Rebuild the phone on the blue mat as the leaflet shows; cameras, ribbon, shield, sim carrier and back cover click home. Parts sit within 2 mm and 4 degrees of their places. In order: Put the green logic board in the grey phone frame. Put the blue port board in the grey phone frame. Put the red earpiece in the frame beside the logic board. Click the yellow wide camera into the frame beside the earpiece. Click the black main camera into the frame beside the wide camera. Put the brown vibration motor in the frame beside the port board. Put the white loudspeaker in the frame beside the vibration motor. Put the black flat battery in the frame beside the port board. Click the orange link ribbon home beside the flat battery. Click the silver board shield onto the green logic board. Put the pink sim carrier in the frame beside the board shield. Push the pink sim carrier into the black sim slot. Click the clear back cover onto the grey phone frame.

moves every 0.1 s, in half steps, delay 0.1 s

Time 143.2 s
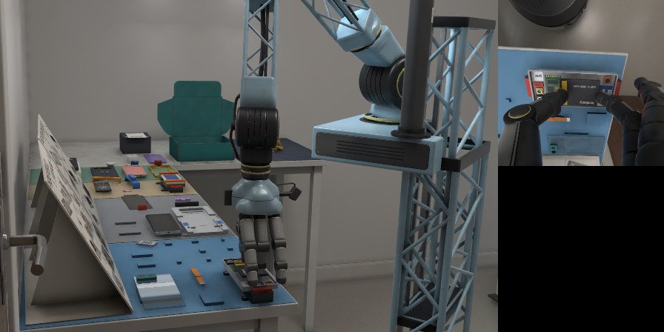C513 R507623573500600500530500404043t500466676i530595676m500533678r470599675e515452630

hold
R500500500
R501504498
R503510499
R502512501
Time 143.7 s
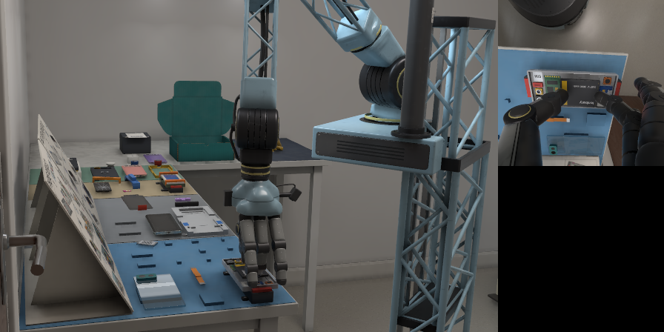C513 R507624573500600500530500404043t500466676i530595676m500533678r470599675e515453629

R500512500
R499510502
R500512500
R500510500
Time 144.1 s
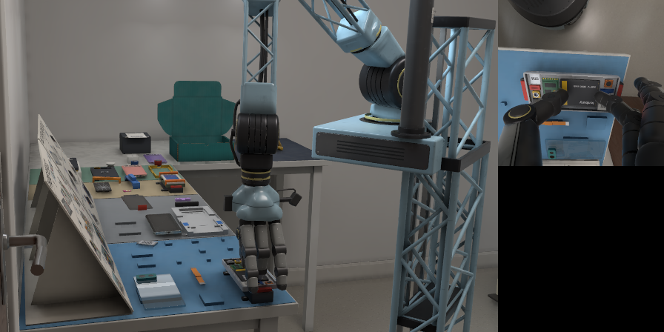C513 R507626573500600500530500405043t500466676i530595676m500533678r470599675e514454627

R500498500
hold
hold
hold
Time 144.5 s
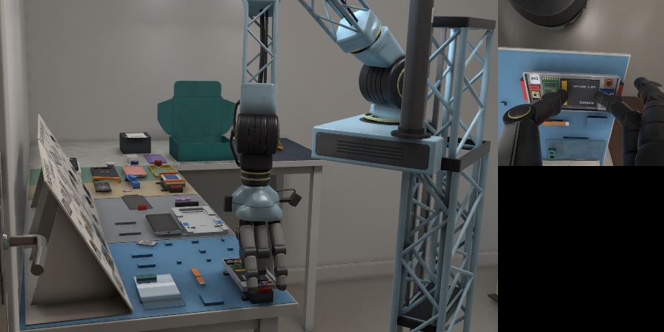C513 R507626573500600500530500404043t500466676i530595676m500533678r470599675e514454628

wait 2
R500498500
R497496501
hold
R499496502
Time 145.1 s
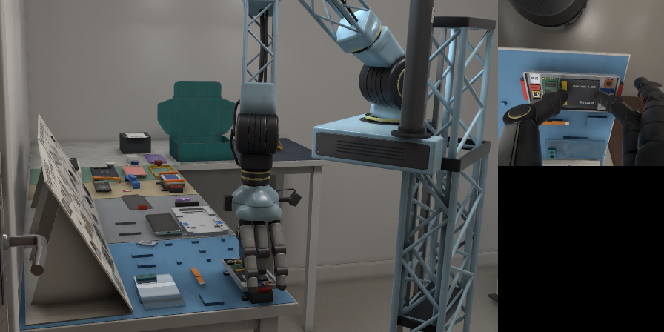C513 R506625573500600500530500404043t500466676i530595676m500533678r470599675e514454628

R500498500
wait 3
R502500501
R502502501
R502506501
